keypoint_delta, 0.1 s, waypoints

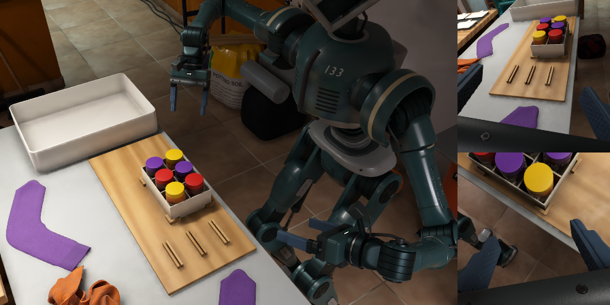R -122 796 1127, -10 89 -44, -98 0 22, 80. L 148 757 633, -74 29 60, 66 41 63, 110. Base. Camera 993, 0 65 76, 100 0 0

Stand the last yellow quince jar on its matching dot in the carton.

done
